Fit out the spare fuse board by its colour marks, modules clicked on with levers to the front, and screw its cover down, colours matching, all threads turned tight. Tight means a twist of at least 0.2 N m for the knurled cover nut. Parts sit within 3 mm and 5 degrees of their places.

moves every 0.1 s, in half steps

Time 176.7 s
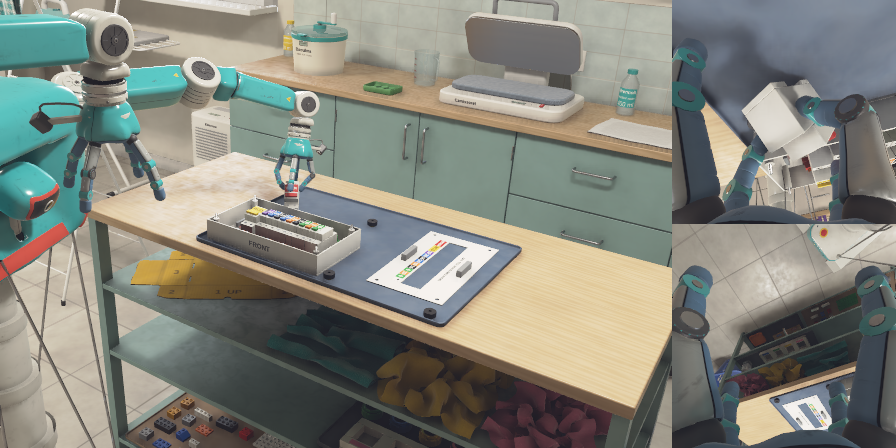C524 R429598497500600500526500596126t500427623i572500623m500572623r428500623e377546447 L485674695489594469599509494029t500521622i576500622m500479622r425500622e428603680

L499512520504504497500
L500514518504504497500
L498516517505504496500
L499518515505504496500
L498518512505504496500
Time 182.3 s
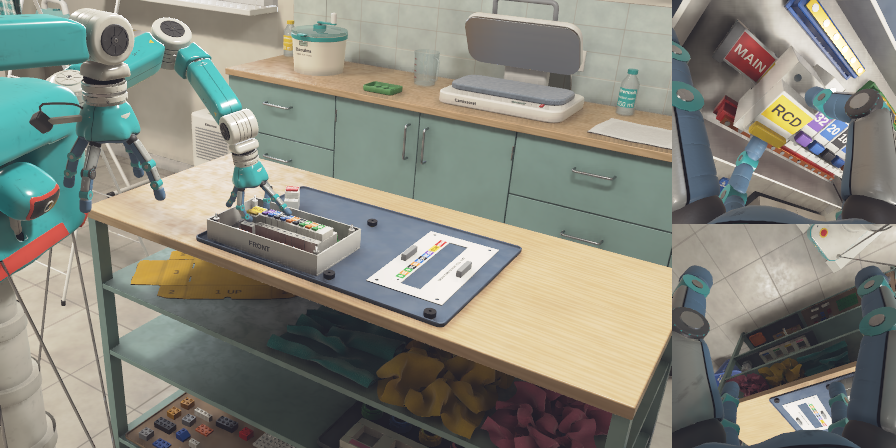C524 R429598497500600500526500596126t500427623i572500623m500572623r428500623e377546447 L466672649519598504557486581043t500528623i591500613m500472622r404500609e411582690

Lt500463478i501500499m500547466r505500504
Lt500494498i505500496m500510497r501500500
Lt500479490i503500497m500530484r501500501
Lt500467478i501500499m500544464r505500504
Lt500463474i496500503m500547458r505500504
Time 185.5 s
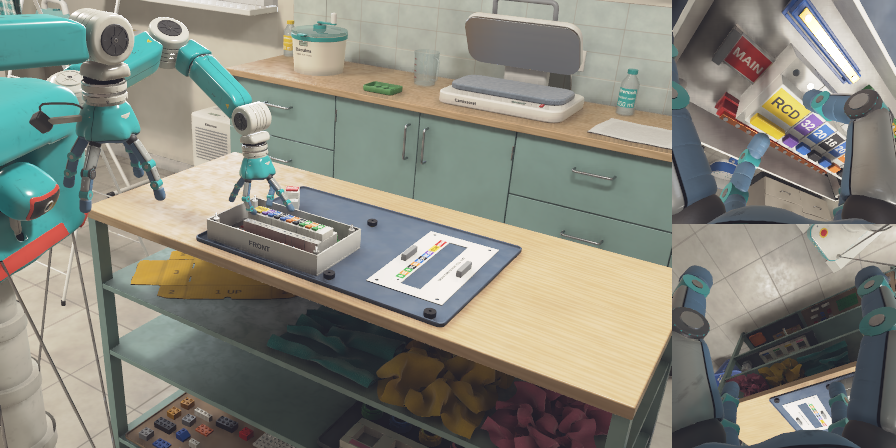C524 R429598497500600500526500596126t500427623i572500623m500572623r428500623e377546447 L468670652510599493557500582047t500531623i593500611m500471623r408500612e409582691

L511466531497488496500t500506501m500492501r494500495
L522474561498476495500t500502500m500496500
L533490589497466492500i501500499m500499500
L539498603496460491500
L540500604497460489500
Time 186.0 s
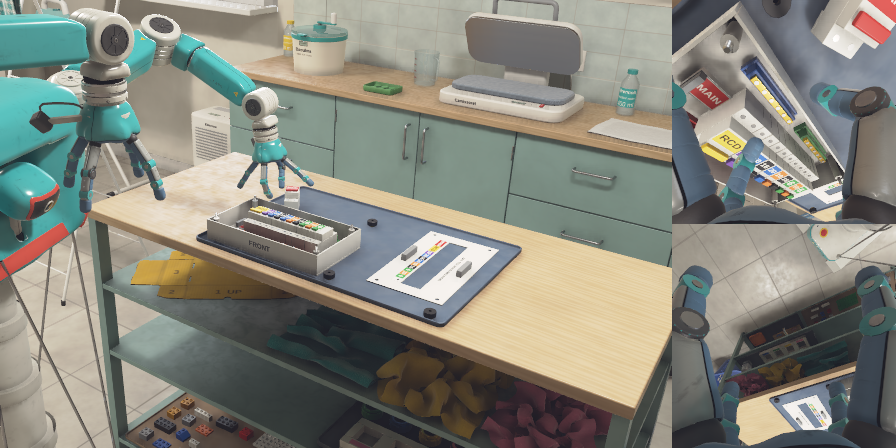C524 R429598497500600500526500596126t500427623i572500623m500572623r428500623e377546447 L477666674519598494531500595057t500535623i596500609m500465623r404500608e404581693

L540500602498460487500
L536500595498462490500
L530500576499470493500
L522500552499480493500
L510498528500490496500
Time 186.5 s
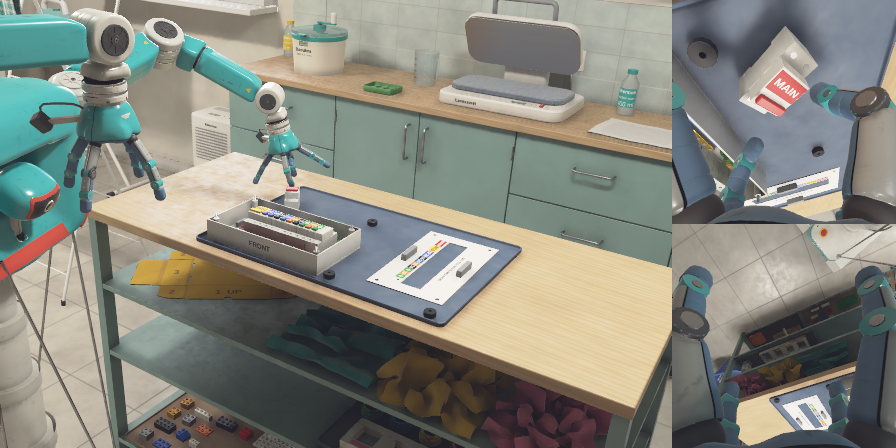C524 R429598497500600500526500596126t500427623i572500623m500572623r428500623e377546447 L485666694527596498504501600057t500535623i596500608m500465623r404500608e405583693

hold
hold
hold
L498520499503500499500
L497540501t500497500m500502500e517506493
L497544501t500493499i499500501m500510498r501500501
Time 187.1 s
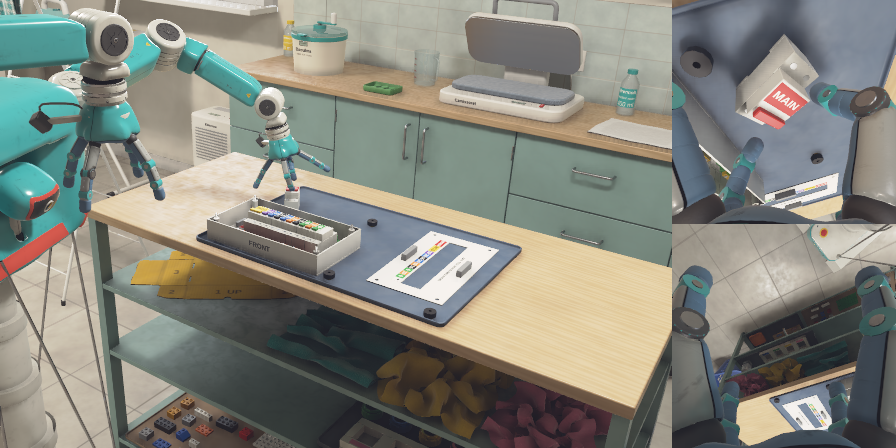C524 R428598497500600500526500596126t500427623i572500623m500572623r428500623e377546447 L485671695528596500503499600057t500535623i596500608m500465623r404500608e407584692

L500532500t500498500i500500501m500502500r501500500
L497520501t500492498i498500502m500512497r502500502
Lt500502501i500500499m500497501r499500499
Lr499500499
Lt500495499i501500499m500508498
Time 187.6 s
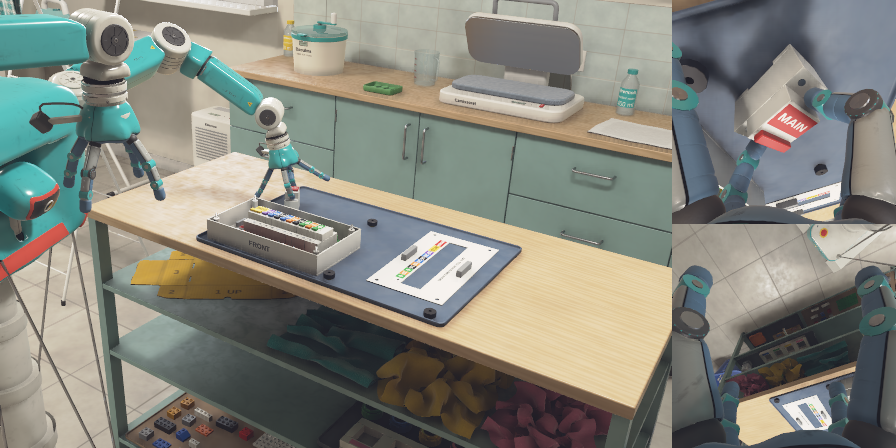C524 R429598497500600500526500596126t500427623i572500623m500572623r428500623e377546447 L485676695528596500503499600048t500531623i594500611m500470623r404500609e409585692

Lt500476490i500500499m500532484r502500501
Lt500464478i498500502m500547465r503500502
Lt500492497i503500498m500512496r497500497
Lt500478489i502500498m500531483r497500498
Lt500466477i499500500m500545463r499500499
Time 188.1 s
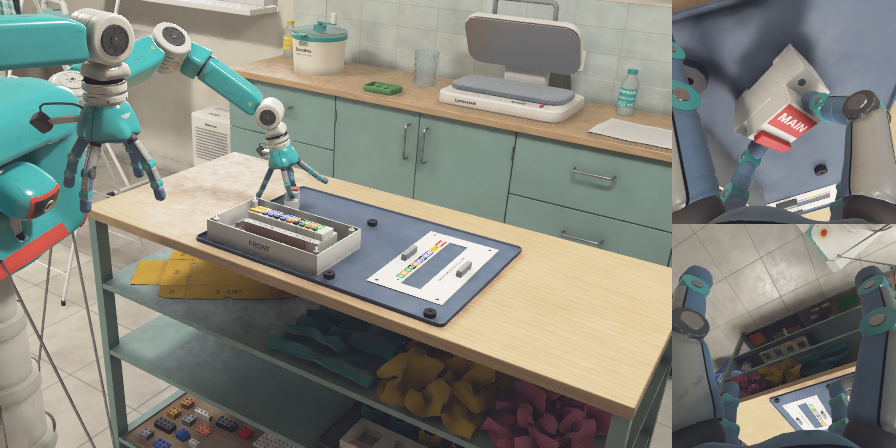C524 R429598497500600500526500596126t500427623i572500623m500572623r428500623e377546447 L485676695528596500503499600039t500527622i592500612m500474622r409500613e409585692

Lt500463474i496500503m500546459r502500502
Li496500503m500546459r505500504
Li497500502r505500504
Lr505500503
Lr503500502
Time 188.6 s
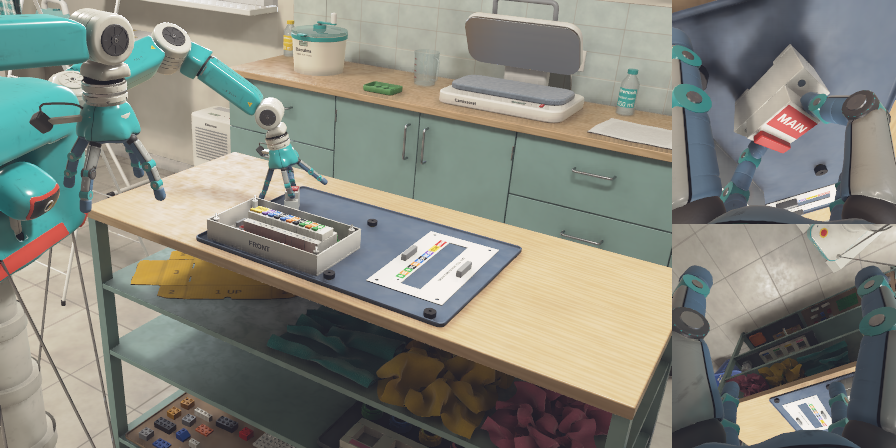C524 R429598497500600500526500596126t500427623i572500623m500572623r428500623e377546447 L485676695528596500503499600038t500526621i584500618m500475622r414500617e409585692

L498492499
L494466495i502500499r503500502
L488438485500502500500
L470420462500514500500
L454418438500530500500
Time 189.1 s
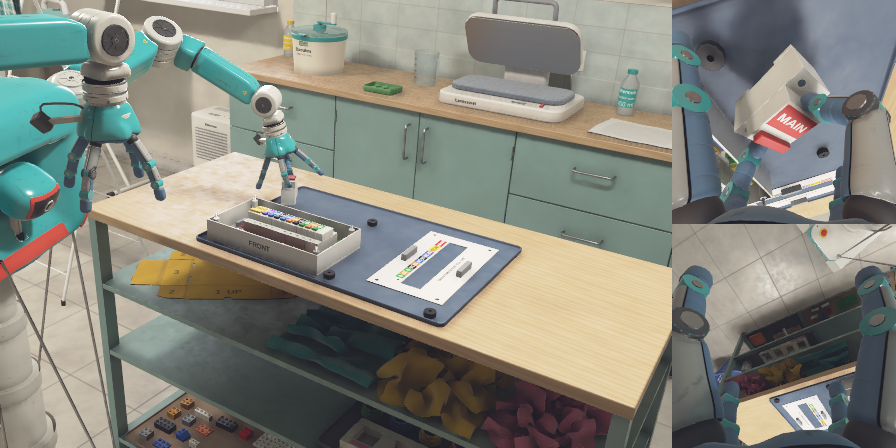C524 R429598497500600500526500596126t500427623i572500623m500572623r428500623e377546447 L482665690528596499508499600038t500526621i584500618m500475622r417500619e402581694

L438438420500540500500
L433462409500544500500
L428480404500544500500
L432490406499542502500
L443496423499536502500
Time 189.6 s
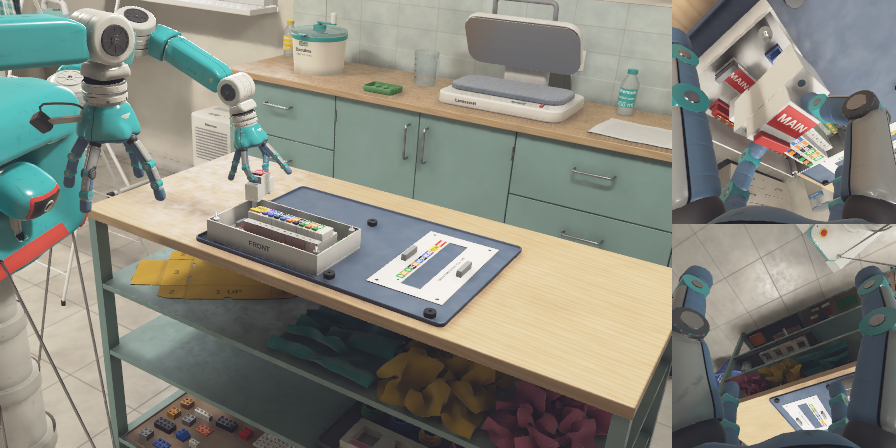C524 R429598497500600500526500596126t500427623i572500623m500572623r428500623e377546447 L465656666525596489546498589038t500526621i585500618m500475622r418500619e389577697

L459498445498526499500
L478498473498514499500
hold
hold
hold
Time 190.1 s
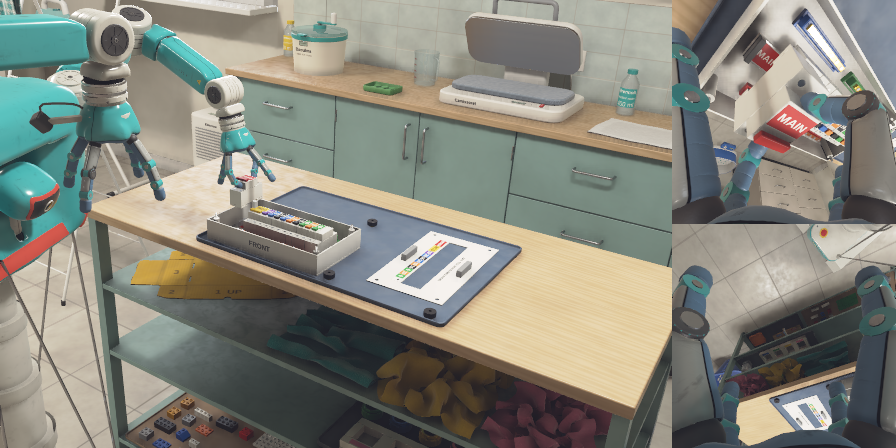C524 R429598497500600500526500596126t500427623i572500623m500572623r428500623e377546447 L459656658524596485557499582038t500526621i585500618m500475622r418500619e387576697

L501518498499500502500
L503538499
L505544498
L504542497
L501534498
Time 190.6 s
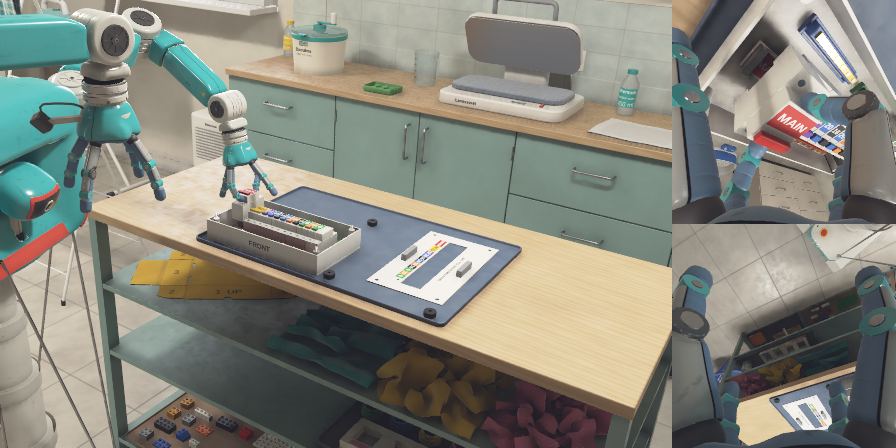C524 R429598497500600500526500596126t500427623i572500623m500572623r428500623e377546447 L460666658523596484557500582038t500526621i585500618m500475622r418500619e392578696

L500528500502500501500
L499524502
L498522499
L498518499
L499516502
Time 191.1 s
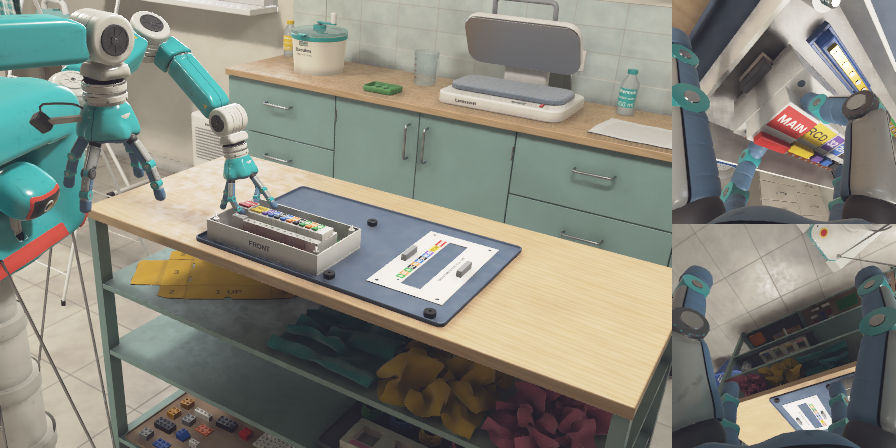C524 R428598497500600500526500596126t500427623i572500623m500572623r428500623e377546447 L460673657523596485557500582038t500526621i585500618m500475621r418500619e397580696

L498520504
L496526503
hold
L499518502
hold
hold
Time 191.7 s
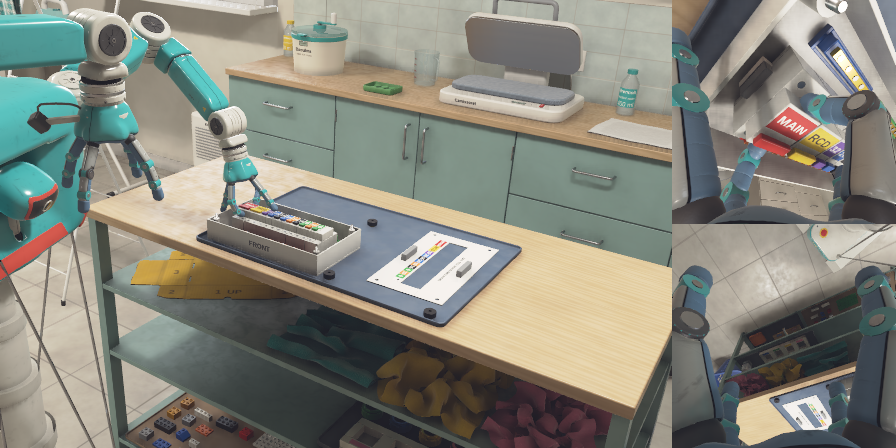C524 R428598497500600500526500596126t500427623i572500623m500572623r428500623e377546447 L460674657523596485557499582037t500525621i585500618m500474621r418500619e397580695

L499510502
L499504502t500472483m500540473
L499500502t500489496m500516494
L499496502t500501500m500500501
Lt500502500m500499500
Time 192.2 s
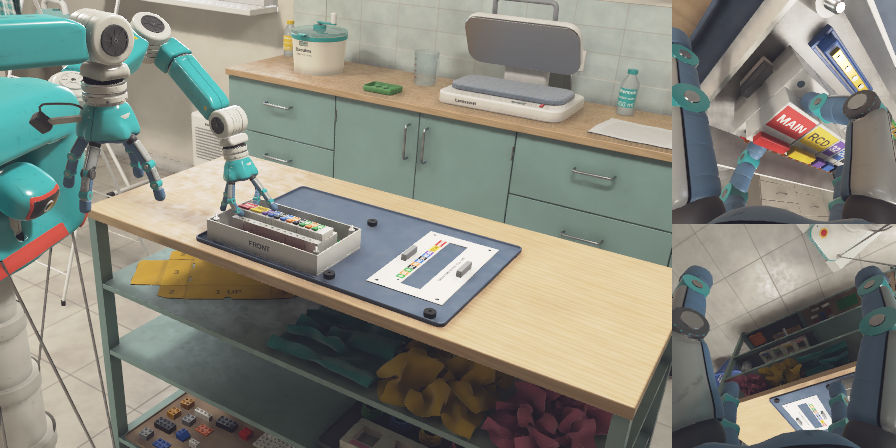C524 R428598497500600500526500596126t500427623i572500623m500572623r428500623e377546447 L460674658522596485557500582041t500527621i585500618m500472622r418500619e397580695

L500492500t500503500m500498500
L498474499
L498456499t500502500
L498452499t500500499
L497458501t500502501i505500496m500497501r494500496
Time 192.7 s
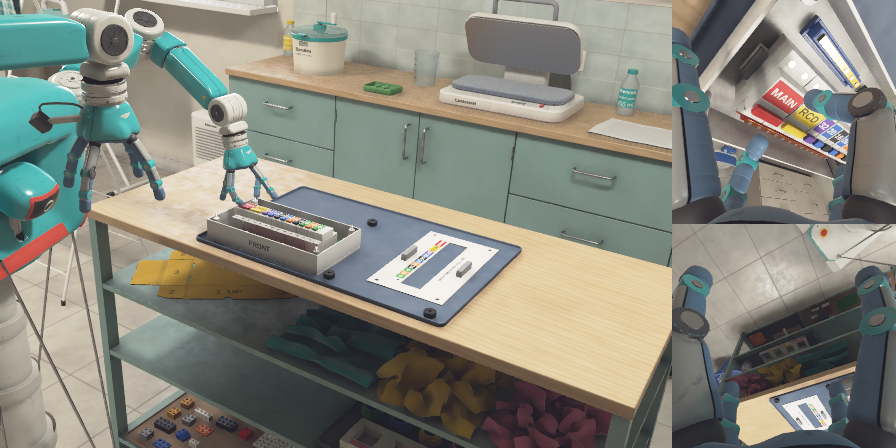C524 R428598497500600500526500596126t500427623i572500623m500572623r428500623e377546447 L460665657522596485557499582045t500529621i585500618m500471622r418500619e393578696

L497474501t500503502m500496501r492500495
Lt500504502i509500493m500496501
Li509500493r494500495
L500498500m500498500
Lt500501501i506500495r494500495
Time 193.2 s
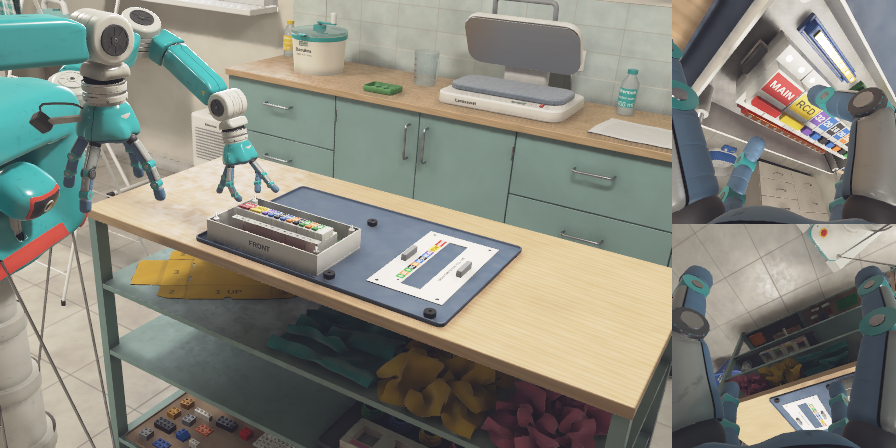C524 R429598497500600500526500596126t500427623i572500623m500572623r428500623e377546447 L460663658522596485557499582053t500533623i593500611m500467623r411500615e392577696

Lt500507502i500500499m500493502r497500497
Lt500519503i492500506m500481503r504500502
Lt500528502i483500511m500469502r513500508
Lt500530499i481500511m500467499r515500508
Lt500522497i485500508m500477497r511500505
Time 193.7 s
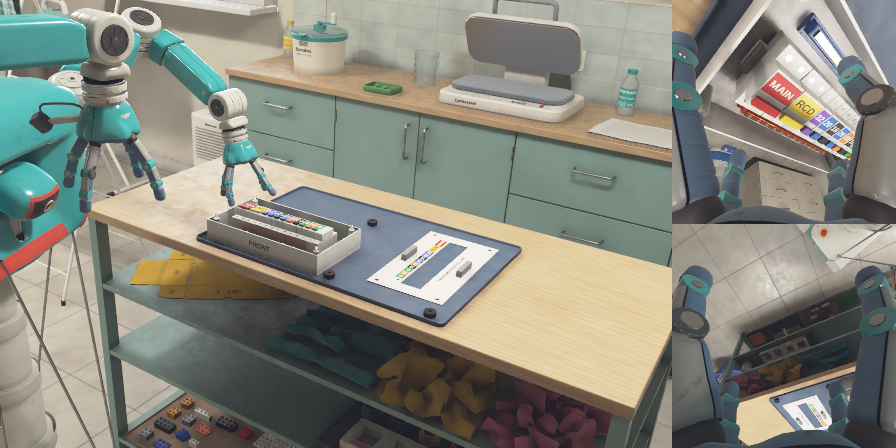C524 R429598497500600500526500596126t500427623i572500623m500572623r428500623e377546447 L460663658522596485557499582116t500564626i578500621m500435626r426500624e392577696

Lm500488497r504500501
Lt500505498
hold
Lr497500497
Lr496500497 B505500500
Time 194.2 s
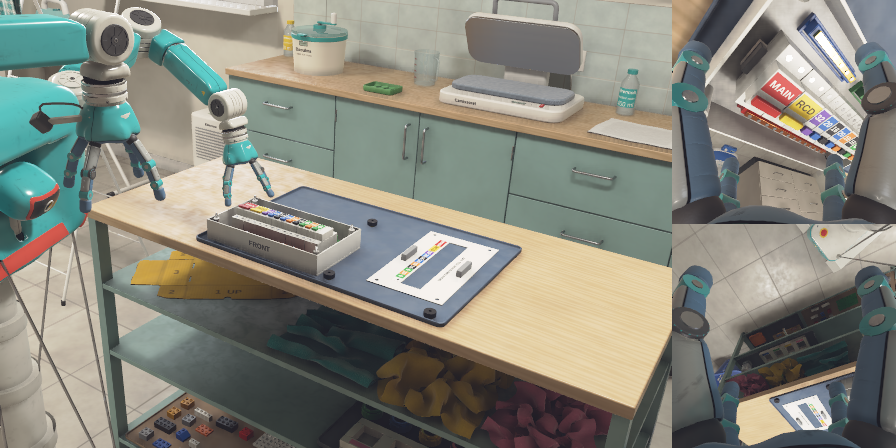C524 R429598497500600500526500596126t500427623i572500623m500572623r428500623e377546447 L460663658522596485557499582126t500572623i573500623m500428623r430500626e392577696

B516500500
B527500500
B537500500
B547500500
B555500500
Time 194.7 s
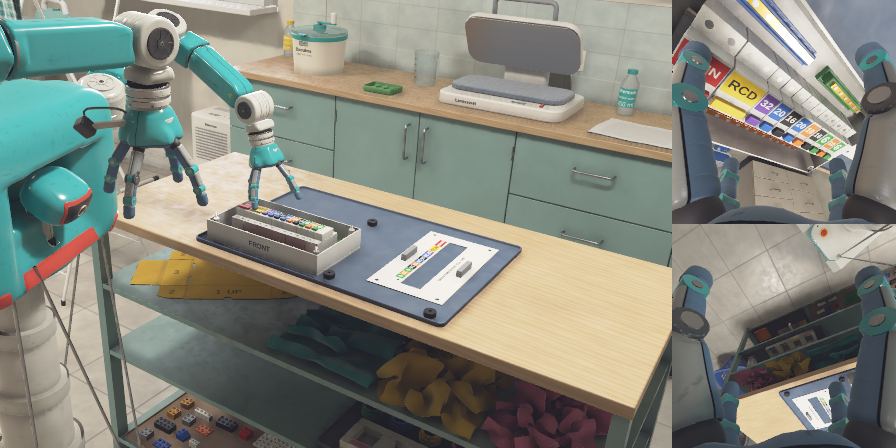C524 R444598493500600500526500596126t500427623i572500623m500572623r428500623e394546442 L476663653522596485557499582126t500572623i573500623m500428623r427500623e408577692

B560500500
B563500500
B564500500
B564500500
B561500500
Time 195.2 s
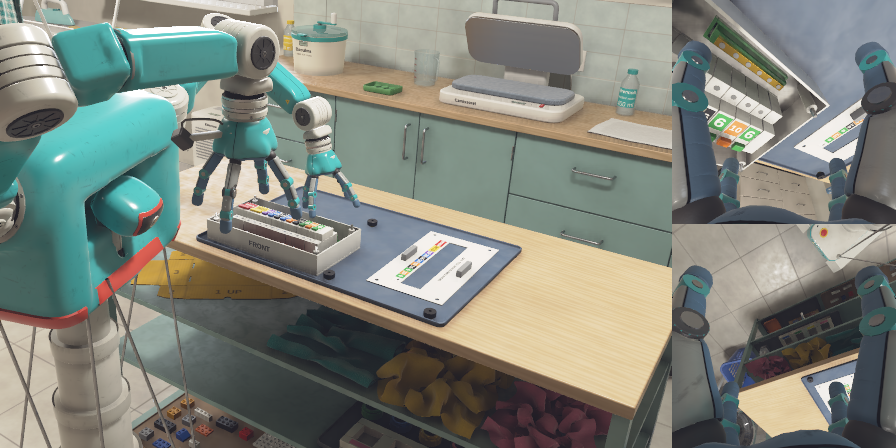C524 R481598483500600500526500596126t500427623i572500623m500572623r428500623e426546433 L513664643522596485557500582126t500572623i573500623m500428623r427500623e441577683

B555500501
B548500501
B539500501
B529500501
B518500501
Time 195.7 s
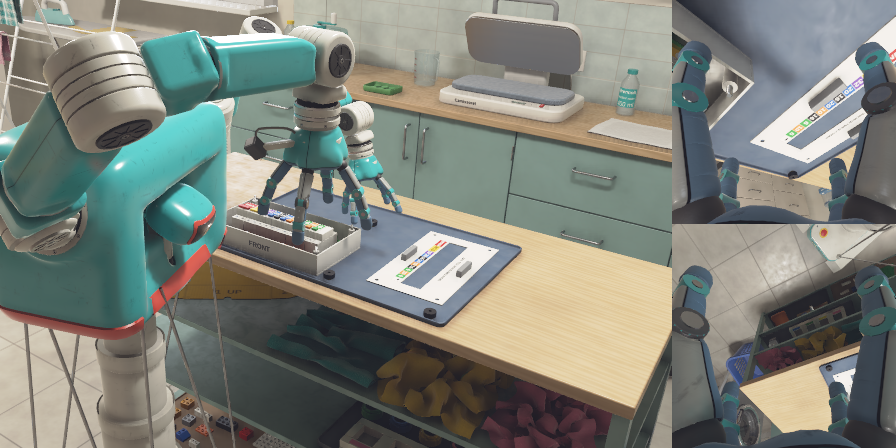C524 R502599477500600500526500596126t500427623i572500623m500572623r428500623e450546427 L534664637522596485557500582126t500572623i573500623m500428623r427500623e464578676

hold
hold
L511496492502522501500t500499500i498500500m500501500r502500500
L534498482503546504500t500489500i489500500m500510500r510500500
L555498472506566505500t500487500i488500500m500512500r512500500
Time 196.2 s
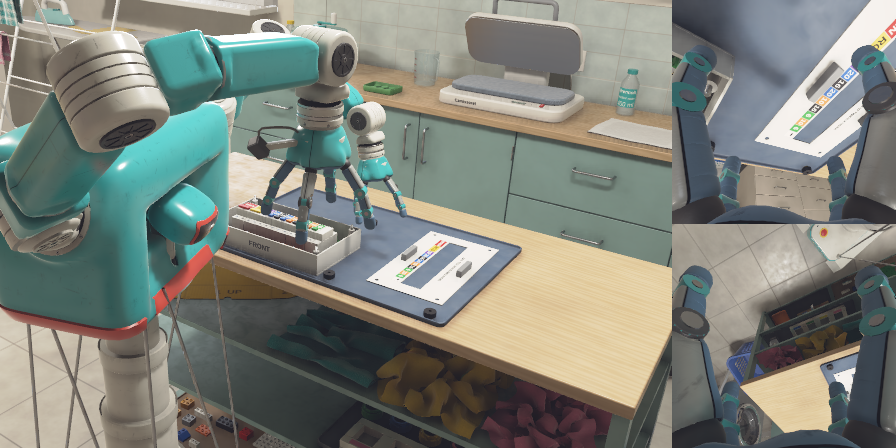C524 R503598477500600500526500596126t500427623i572500623m500572623r428500623e451546426 L539664635516597482574500567120t500566623i567500624m500433624r433500624e471579675

L562498467509578505500t500489500i489500500m500511500r511500500
L563498465509586505500t500493500i489500500m500510499r511500500
L563498465510588503500t500495500i489500500m500510500r511500500
L566500464511588501500t500495500i489500500m500511500r511500500
L566502464510588498500t500495500i489500500m500511500r511500500e579522444
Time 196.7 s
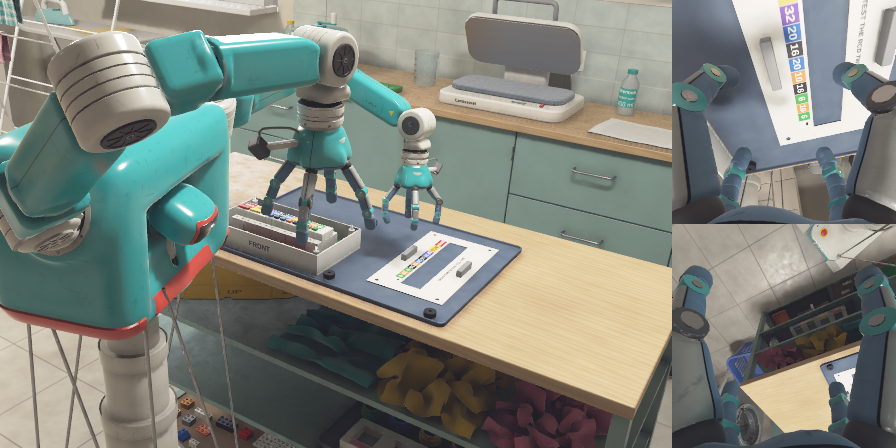C524 R503598477500600500526500596126t500427623i572500623m500572623r428500623e451546426 L557664625499599485600500492092t500555623i550500623m500449624r449500623e494586665

L564504463511588497500t500494500i489500500m500511500r511500500e575520438
L562504462509588496500t500493500i488500500m500511500r511500500
L562506462510588494500t500492500i488500500m500512500r512500500
L563506465508588493500t500491500i488500500m500512500r512500500
L563506465506586492500t500491500i488500500m500512500r512500500
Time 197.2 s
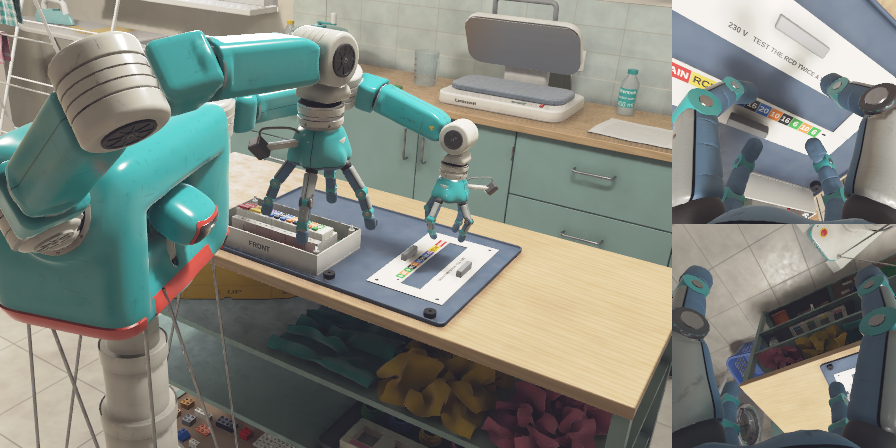C524 R503598477500600500526500597126t500427623i572500623m500572623r428500623e451546426 L574667615495600496561500421065t500543623i534500624m500465624r466500624e511593647

L559506465505584491500t500488500i494500500m500506500r506500500
L546504472505568491500t500488500i494500500m500506500r506500500
L532500481502546492500t500488500
L516498490500524496500t500490497i483500494m500517494r517500494
Lt500497500i499500500m500502500r501500500
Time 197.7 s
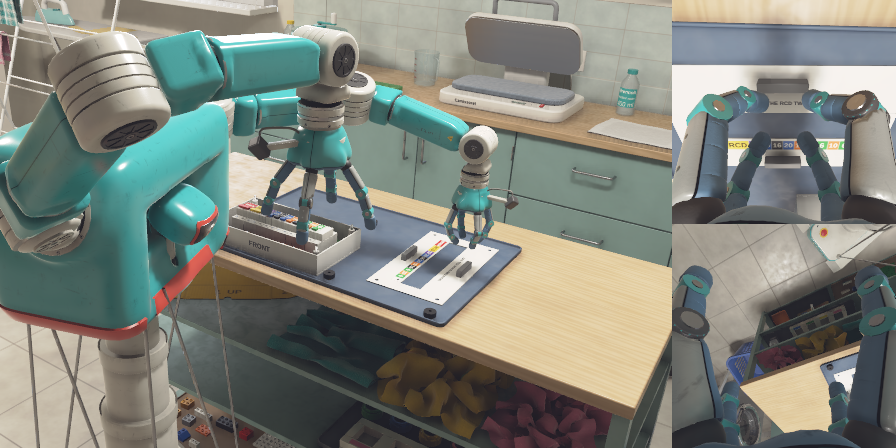C524 R503598477500600500526500597126t500427623i572500623m500572623r428500623e451546426 L584668610500600500520500402035t500527622i521500622m500478622r478500622e518597636

Lt500499500m500499500
L499498502500500500500i507500502
Lr497500501
Lr499500500
L498500499
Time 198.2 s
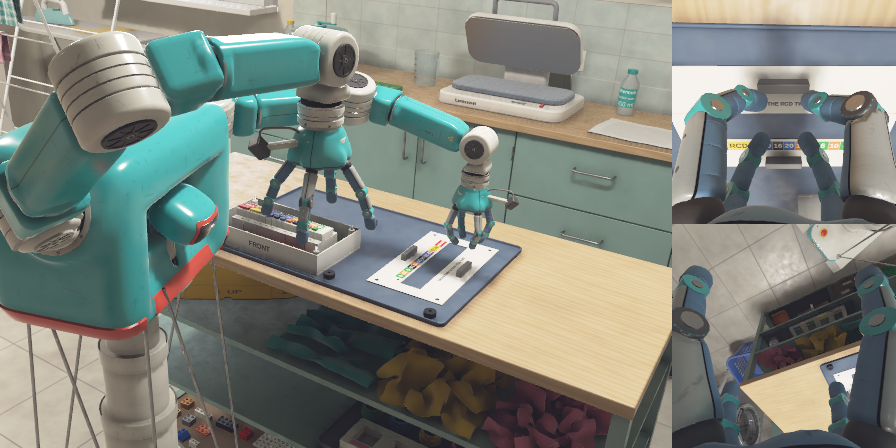C524 R503598477500600500526500597126t500427623i572500623m500572623r428500623e451546426 L584669610500600500520500402040t500527623i527500623m500474623r474500623e519598636

L498516499
L499536502498500499500
L499556502
L500568500t500497500i497500500m500502500r502500500
L500556500t500493498i489500496m500510497r511500496
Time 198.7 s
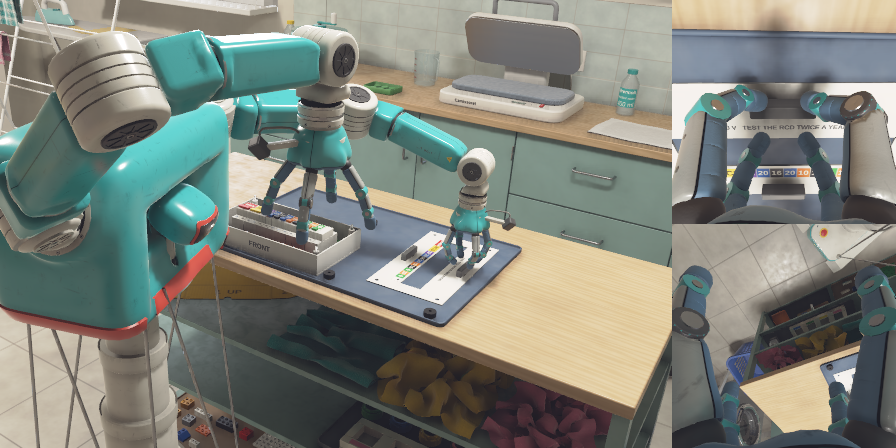C524 R503598477500600500526500597126t500427623i572500623m500572623r428500623e451546426 L584682610499600499520499402038t500526623i526500623m500474623r474500623e519604634

L499536502t500498500i498500500m500502500r502500500
L499516502t500492497i487500495m500512495r513500495
Lt500502501i504500502m500497502r496500502
hold
L498496499t500500502i505500503m500498503r495500503
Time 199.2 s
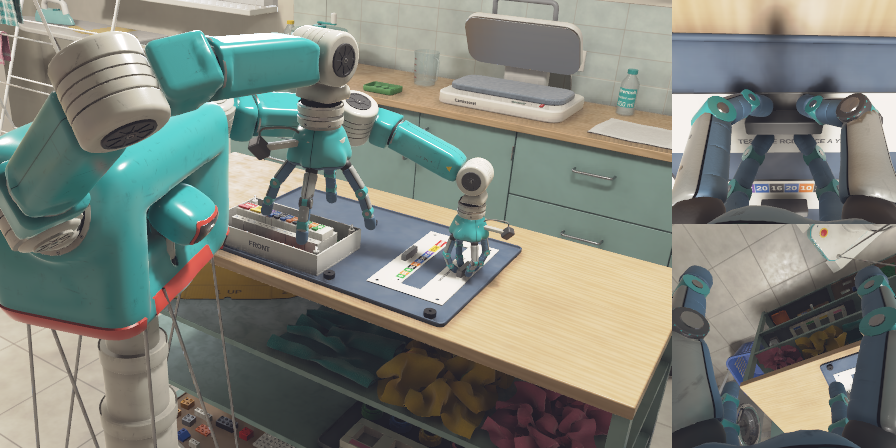C524 R503598477500600500526500597126t500427623i572500623m500572623r428500623e451546426 L584686610500600499520499402032t500523623i522500623m500478623r478500623e520608632

Lt500497501i502500501m500503501r498500501
Lt500496500m500505500
Lt500495500m500506500
Lt500495500m500505500
Lt500499500i498500499m500502499r502500499
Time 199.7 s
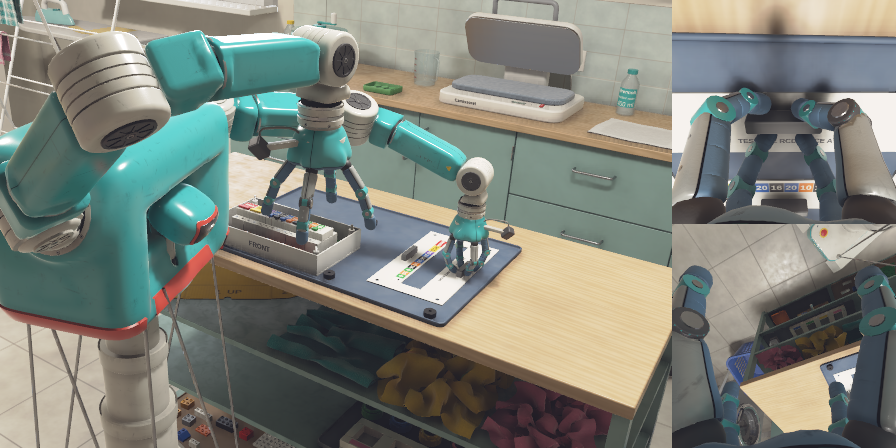C524 R503598477500600500526500597126t500427623i572500623m500572623r428500623e451546426 L584686610500600499520499402021t500517623i523500623m500483624r477500623e520608632

Lt500491495i483500493m500516491r518500492
Lt500481488i470500483m500529480r531500482
Lt500483490i476500486m500525484r525500486
Lt500481487i476500484m500528480r523500485
Lt500478485i471500479m500532475r528500480
Lt500476483i469500476m500534472r530500477
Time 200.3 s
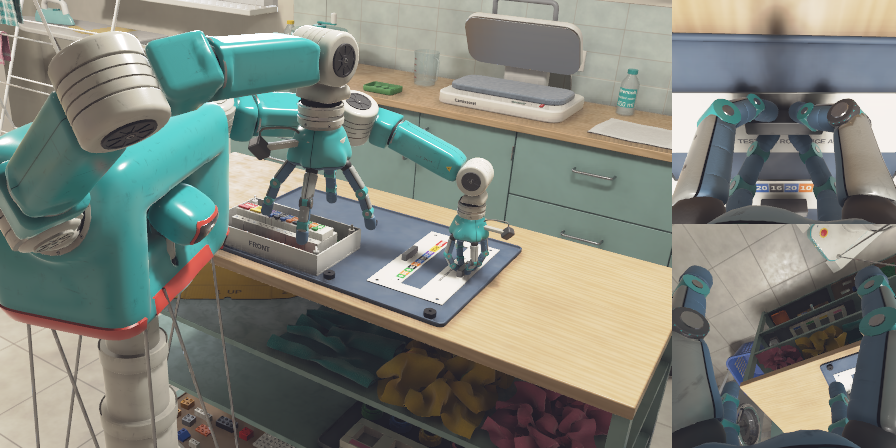C524 R503598477500600500526500597126t500427623i572500623m500572623r428500623e451546426 L584686610500600499520499402015t500515621i516500620m500486622r485500620e520608632

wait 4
L500496500
hold
hold
hold
L497466501
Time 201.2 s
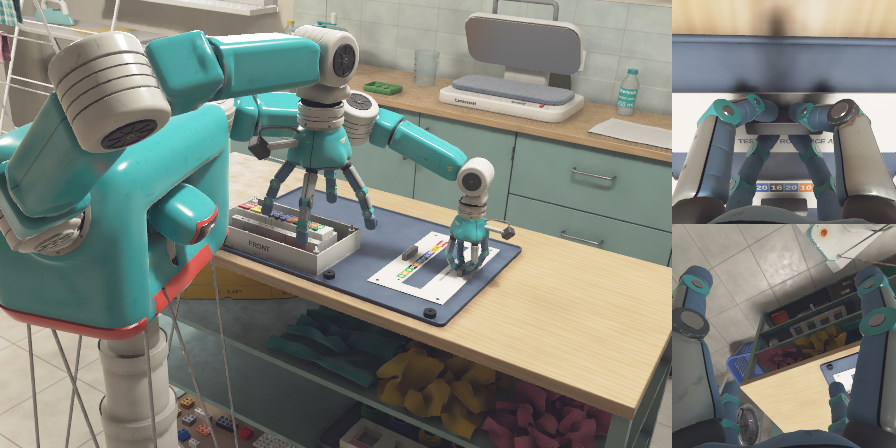C524 R503598477500600500526500597126t500427623i572500623m500572623r428500623e451546426 L584686610500600499520499402015t500514621i516500620m500486622r485500620e520608632

L497432501
L497400501t500476482i467500473m500536469r532500474
L497388501t500478485i469500476m500534472r530500477e494438515
L497400501t500477483i467500473m500536469r532500474e496446507
L496428500t500474479i464500467m500539462r535500468
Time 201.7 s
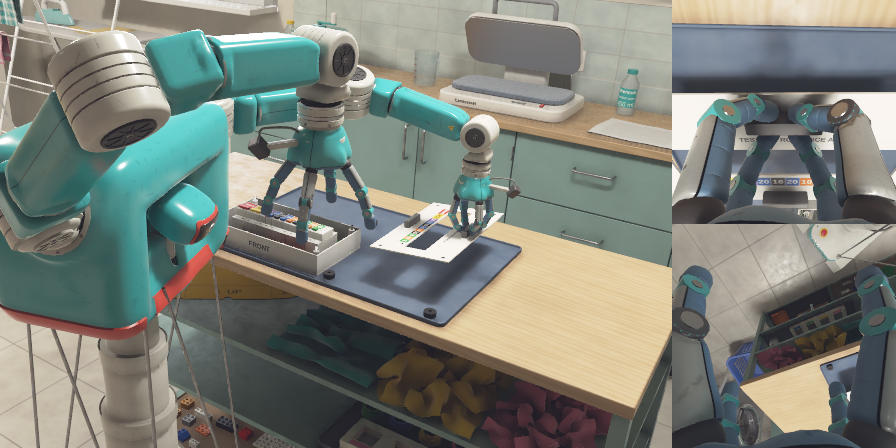C524 R503598477500600500526500597126t500427623i572500623m500572623r428500623e451546426 L585661610500600499520499402015t500514621i515500620m500486622r485500620e518594636

L497462501t500471476i461500462m500541457r538500463
Lt500470474i460500458m500542453r539500460
hold
hold
hold
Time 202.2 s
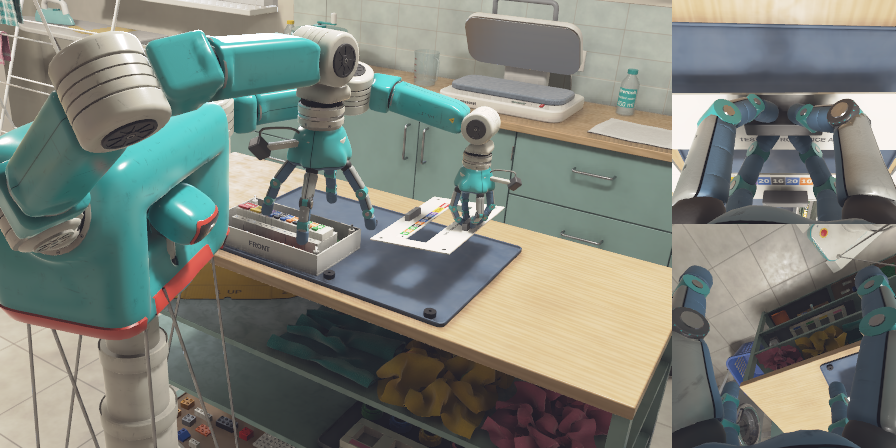C524 R503598477500600500526500597126t500427623i572500623m500572623r428500623e451546426 L585658610500600499520499402014t500513620i515500620m500486622r485500620e518592637

hold
L497496501 B496500499
B484500499
B470500499
L489488503500500500500 B462500501
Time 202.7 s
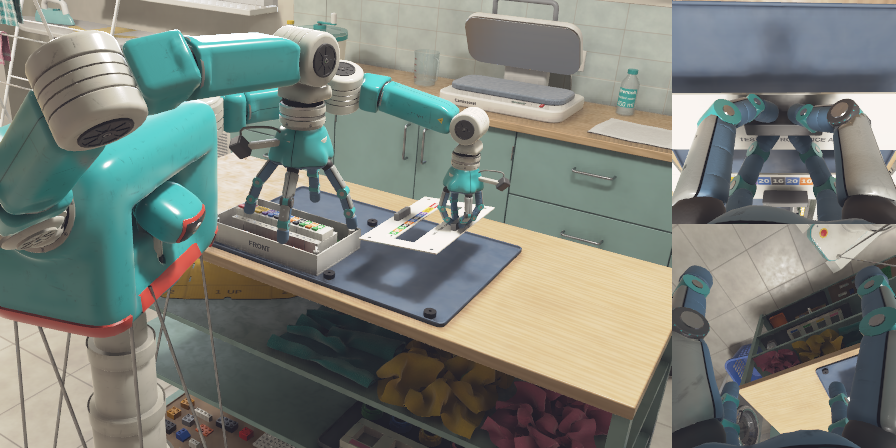C524 R494599479500600500527500596126t500427623i572500623m500572623r428500623e444546428 L576658612500600499520499402014t500513620i515500620m500486622r485500620e511592638

B464500501
L501498498 B476500501
hold
Lt500471475r539500459
hold
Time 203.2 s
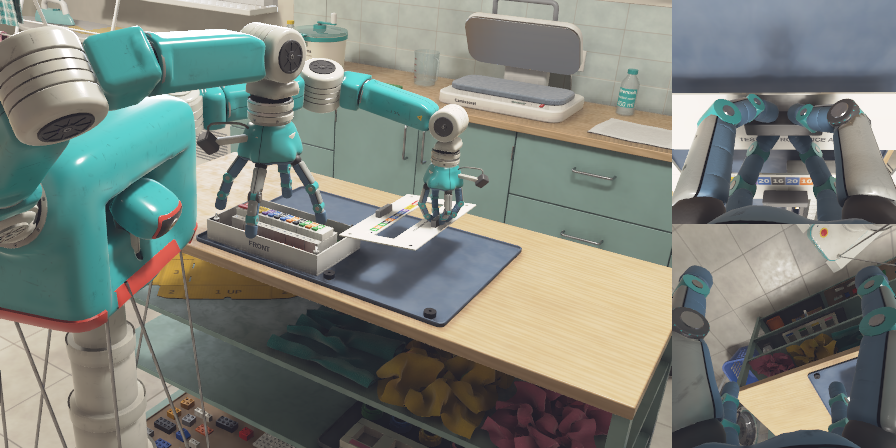C524 R486599481500600500527500596126t500427623i572500623m500572623r428500623e434546431 L569659614500600499520499402014t500513620i515500620m500486622r485500620e501592641

hold
hold
hold
hold
L497496501
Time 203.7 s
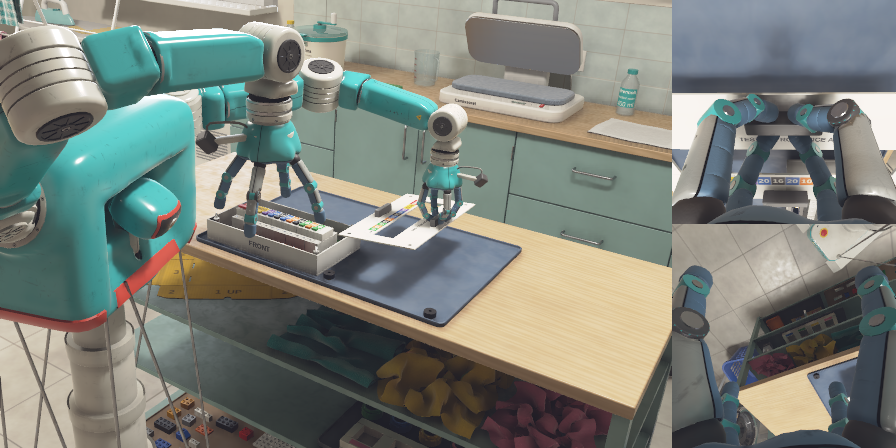C524 R486599481500600500526500596126t500427623i572500623m500572623r428500623e434546431 L568658614500600499520499402014t500513620i515500620m500486622r485500620e501592641

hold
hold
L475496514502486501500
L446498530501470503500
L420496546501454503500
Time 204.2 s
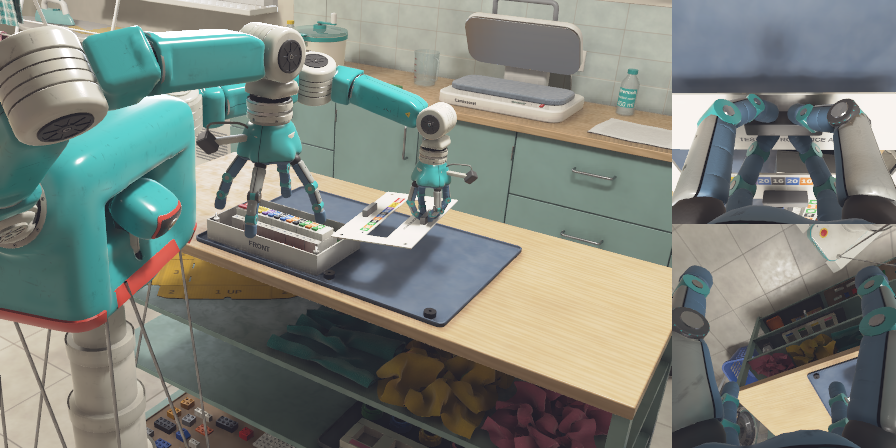C524 R486598481500600500526500596126t500427623i572500623m500572623r428500623e434546431 L560658619499600499535499406014t500513620i515500620m500486622r485500620e497590648

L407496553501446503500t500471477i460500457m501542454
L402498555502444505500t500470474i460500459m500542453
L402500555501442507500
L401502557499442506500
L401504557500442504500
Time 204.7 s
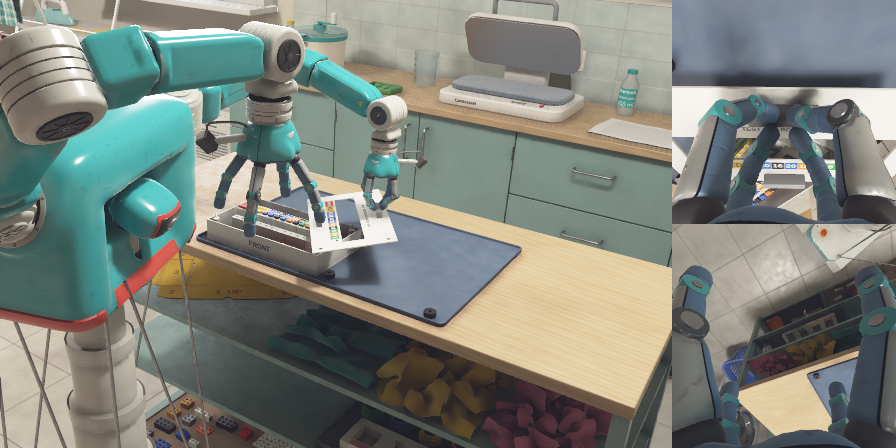C524 R486598481500600500526500596126t500427623i572500623m500572623r428500623e434546431 L534659634497600498578501438013t500512619i515500620m500485622r485500621e478584668

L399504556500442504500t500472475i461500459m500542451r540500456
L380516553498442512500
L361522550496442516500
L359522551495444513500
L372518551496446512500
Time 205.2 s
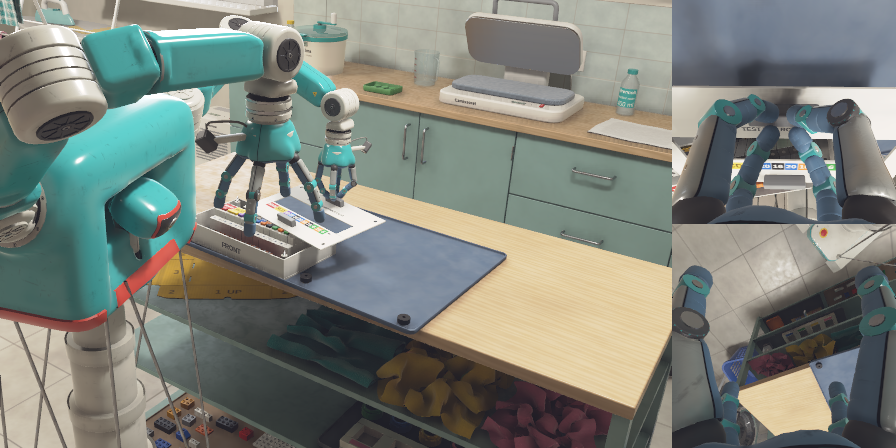C524 R486598482500600500526500596126t500427623i572500623m500572623r428500623e434546431 L509660650497600495599502490014t500512619i515500620m500486622r485500621e452578680

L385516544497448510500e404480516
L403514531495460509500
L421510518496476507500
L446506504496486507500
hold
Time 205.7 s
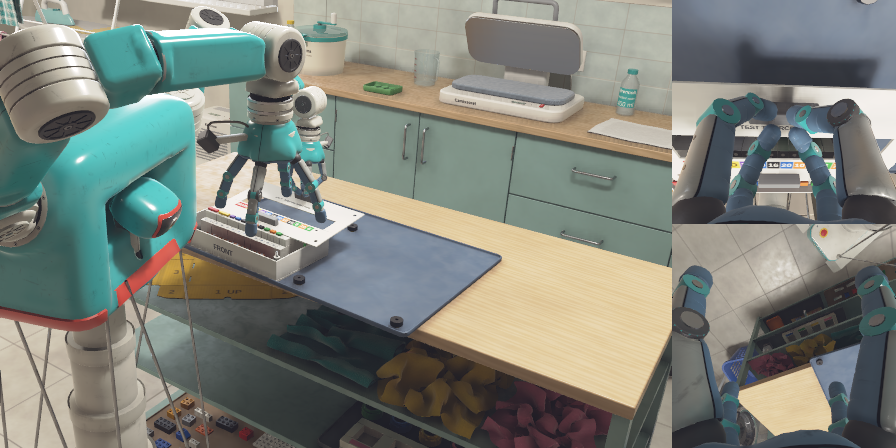C524 R486598482500600500526500596126t500427623i572500623m500572623r428500623e434546431 L494662659497600493599504517012t500512619i517500621m500487622r485500622e434574682

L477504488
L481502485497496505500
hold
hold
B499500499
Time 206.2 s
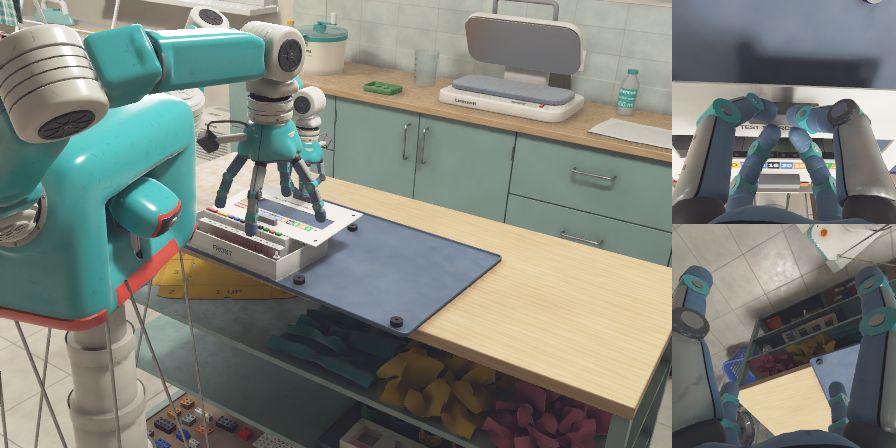C524 R486598482500600500526500596126t500427623i572500623m500572623r428500623e434546431 L493662659497600493598504518012t500512619i517500621m500487622r485500621e433573682

B490500499
B477500499
B469500500
L464504486496500507500 B472500502
B483500502
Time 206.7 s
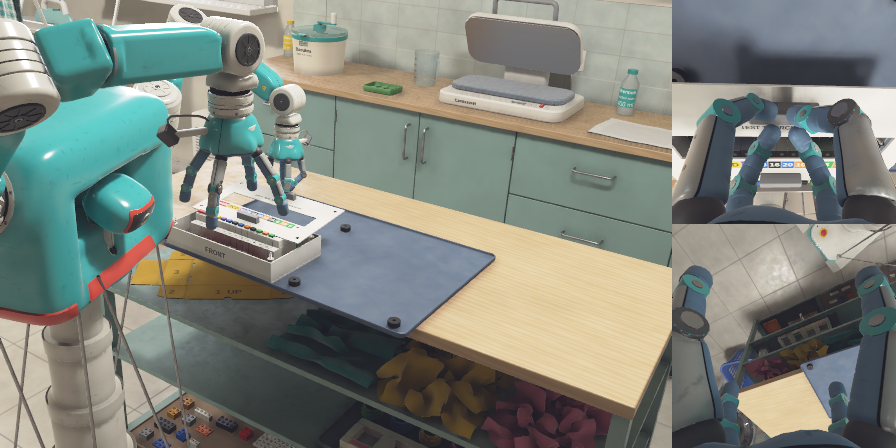C524 R472598485501600500527500596126t500427623i572500623m500572623r428500623e423546434 L481661662498600492598503520012t500512619i516500621m500487622r485500621e423573685

hold
L492506485
hold
hold
hold
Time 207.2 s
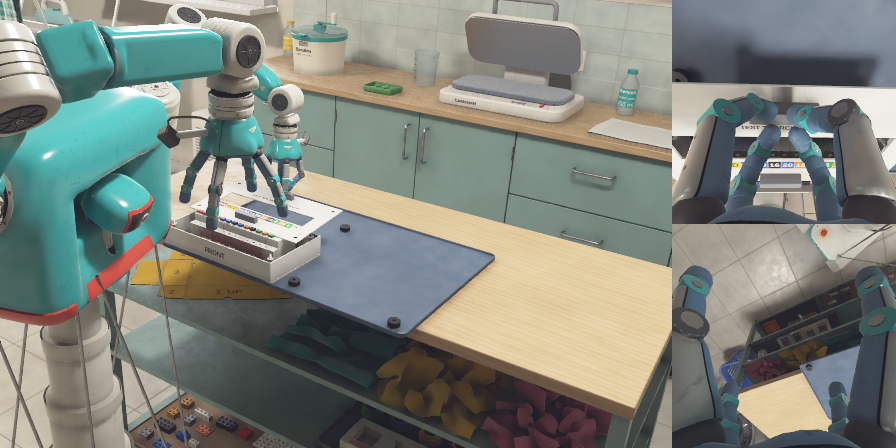C524 R473598485500600500526500596126t500427623i572500623m500572623r428500623e422546434 L481662663497600492598504520012t500512619i516500621m500487622r485500621e421573685

hold
hold
hold
L488488485500500500500
L480484469
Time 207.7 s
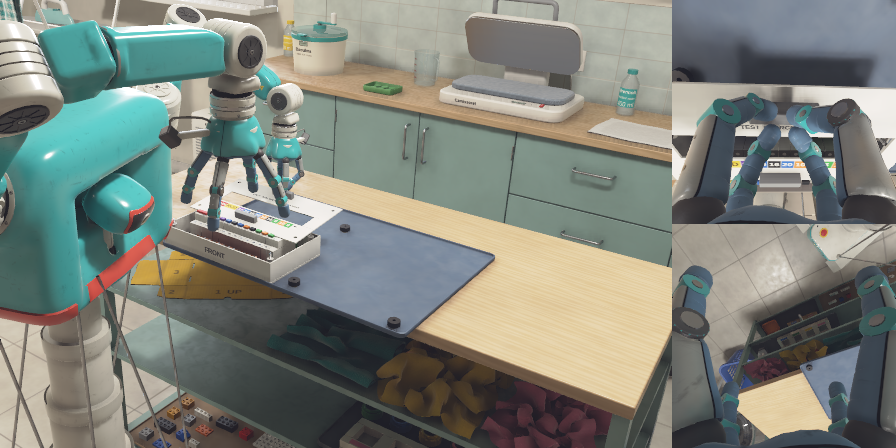C524 R474598485500600500527500596126t500427623i572500623m500572623r428500623e422546434 L480660662499600494598502520012t500512619i516500621m500487622r485500622e420573685

L470492446498506504500
L458506424494512508500
L458510420491514509500
L467508438494512508500
L478506464
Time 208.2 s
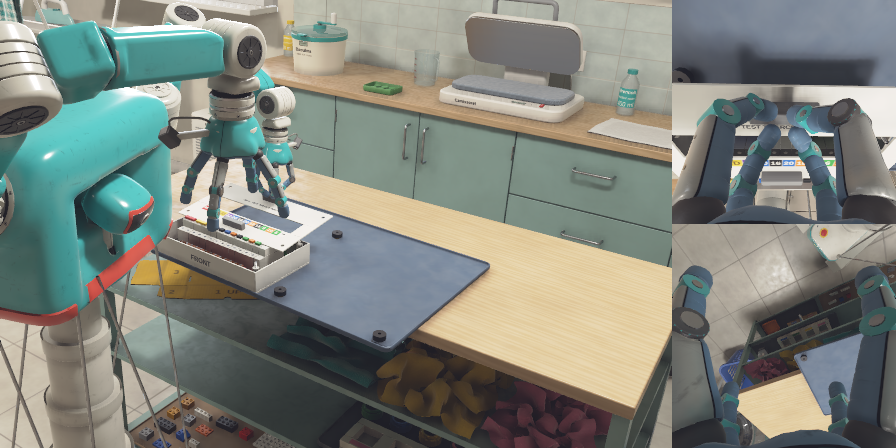C524 R474598485500600500527500596126t500427623i572500623m500572623r428500623e422546434 L475661651497600493599504515012t500512619i516500621m500487622r486500621e420572685

L482504477495508504500
hold
hold
hold
hold
